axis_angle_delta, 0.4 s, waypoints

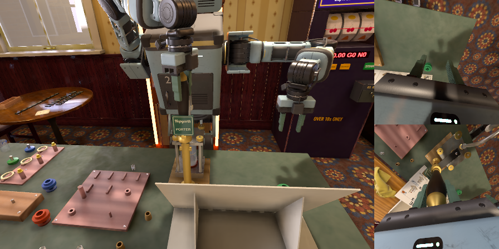R 488 47 1148, -1 0 -100, -90 43 1, 40. L 345 420 961, 0 0 -100, 7 100 0, 50. Base. Camera 1042 136 1346, -87 -13 -47, -12 99 -5

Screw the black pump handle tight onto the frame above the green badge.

right position: 0.0 -0.2 -0.2; rotation: -0.18 -0.08 0.98 2.2; gripper: 5.2
left position: 0.0 -0.1 0.1
base: 0.0 0.0 0.0
